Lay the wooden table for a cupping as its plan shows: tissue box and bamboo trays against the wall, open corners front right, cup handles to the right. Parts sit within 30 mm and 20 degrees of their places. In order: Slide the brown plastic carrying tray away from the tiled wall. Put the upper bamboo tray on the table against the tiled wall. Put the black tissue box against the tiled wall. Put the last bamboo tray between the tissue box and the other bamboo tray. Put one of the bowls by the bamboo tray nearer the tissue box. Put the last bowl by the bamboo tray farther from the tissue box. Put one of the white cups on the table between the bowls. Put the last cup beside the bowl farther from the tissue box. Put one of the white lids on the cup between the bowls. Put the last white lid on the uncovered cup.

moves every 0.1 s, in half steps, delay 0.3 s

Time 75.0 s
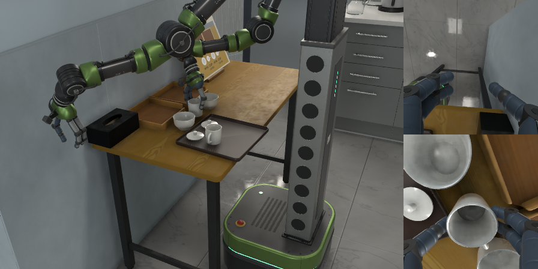C528 R487687667500600500437500577057t500463645i512538646m488537646e559611692 L384660547504600502413502550052t500536645i512467646m488467646e475584571

Rt500504500i500496500m500496500
R504500501t500499500i500501500m500501500
R504496501t500498500i500502500m500502500
R504492501t500497500i500503500m500503500
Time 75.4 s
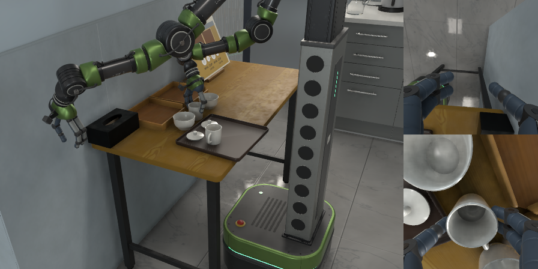C528 R487689667500600500437500577057t500463645i512538646m488537646e558610692 L384660547504600502413502550052t500536645i512467646m488467646e474584571

R503480499t500496500i500504500m500504500
R504466495t500490500i500509500m500509500
R509448480500498500500t500492500i500507500m500507500
R517438459t500497500i500502500m500503500
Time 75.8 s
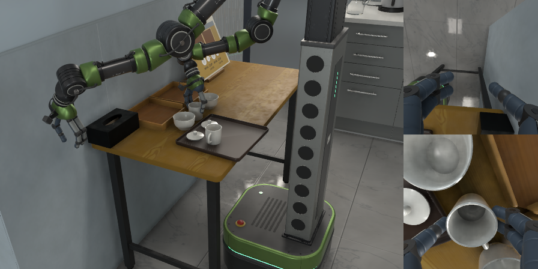C528 R487689667500600500437500577063t500460645i512540647m488540646e559611692 L384660547504600502413502550052t500536645i512467646m488467646e474584571

R526442426502496501500t500497500i500503500m500503500
R534456398502494501500
R540474381500494500500
R542484375500494500500
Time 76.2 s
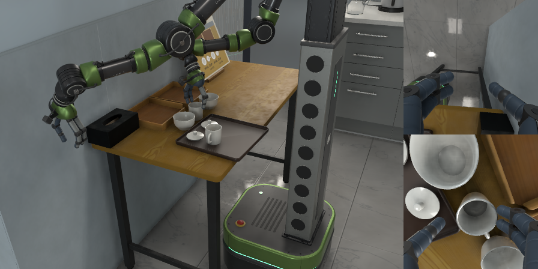C528 R488680662500600500436500577077t500453645i512547647m488546646e562612691 L384660547504600502413502550052t500536645i512467646m488467646e475584571

R543492373498492499500m500501500
R543496373498492499500
R544498376498492499500
R541498379498492499500
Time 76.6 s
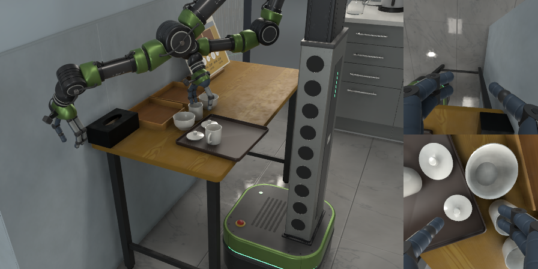C528 R494675641500600501433499574081t500450645i512549647m488548646e563611684 L384660547504600502413502550052t500536645i512467646m488467646e474584571

R537500394498492499500
R529500417
R519500452
hold
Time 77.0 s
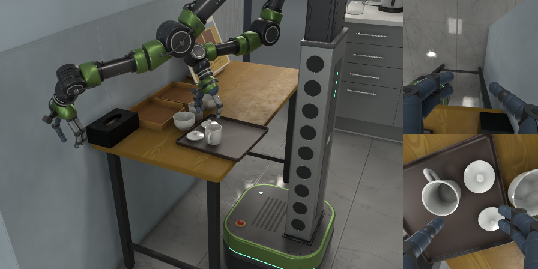C528 R501675618500600501429499571081t500450645i512549647m488549646e561609676 L384660547504600502413502550052t500536645i512467646m488467646e474584571

hold
hold
hold
R502524501500498500500
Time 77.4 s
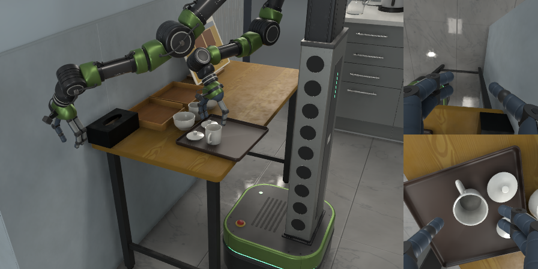C528 R504675610500600500428500569081t500450645i512549647m488549646e561608673 L384660547504600502413502550052t500536645i512467646m488467646e475584571

R500550500
R501564503499498502500
R499558502t500505500i500496500m500496500
R501540503t500513500i500488500m500488500
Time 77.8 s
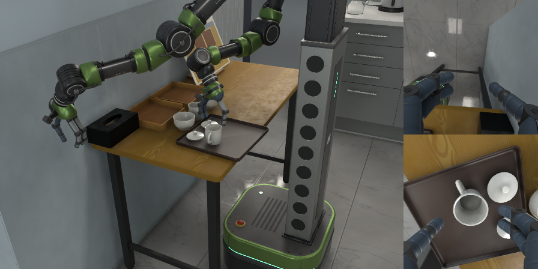C528 R504678610500600500428500569081t500450645i512549647m488549646e560608672 L384660547504600502413502550052t500536645i512467646m488467646e475584571

R502522501t500513500i500488500m500488500
R504510501t500512500i500488500m500488500
Rt500498500i500488500m500488500
R504504501t500505500i500496500m500497500
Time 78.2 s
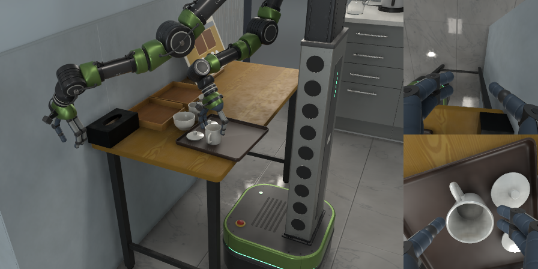C528 R504687610500600500427500569067t500458645i512542647m488542647e558607671 L384660547504600502413502550052t500536645i512467646m488467646e475584571

R504506501t500513498i500493499m500494499
R504508501t500521496i500492498m500492498
Ri500490498
R501504503t500519496i500487498m500488498
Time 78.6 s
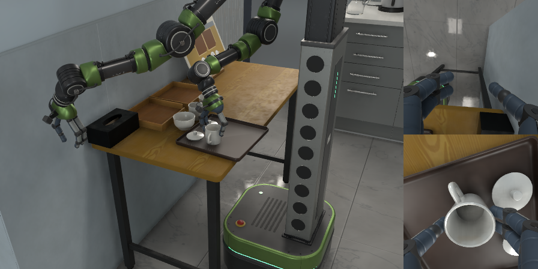C528 R504688610499600500427500569059t500460645i512536647m488535647e558606671 L384660547504600502413502550052t500536645i512467646m488467646e474584571

R501500503t500518497
R502490505500498500500
R506480508502494501500
R512476515504484506500
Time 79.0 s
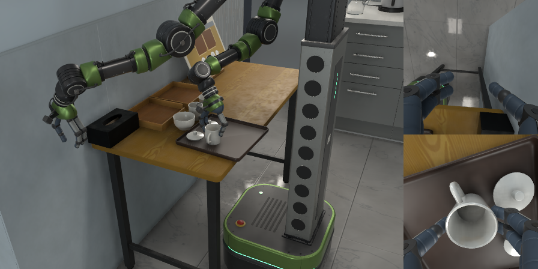C528 R504688610499600500427500569057t500463645i512537646m488537646e558606671 L384660547504600502413502550052t500536645i512467646m488467646e474584571

R517478523506474508500
R525484532507464511500
R525488537508458513500
R526492539507456515500
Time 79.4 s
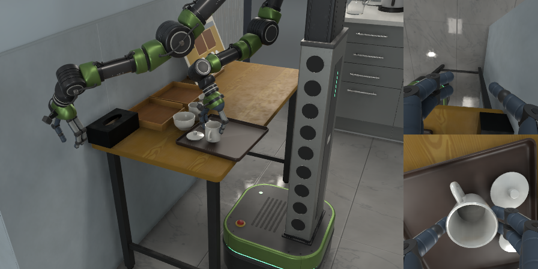C528 R505685612497600502422497562057t500463645i512538647m488537646e561608673 L384660547504600502413502550052t500536645i512467646m488467646e474584571

R524494540507456515500
R521496542505456515500
R521496542505456515500
R523498542504456514500
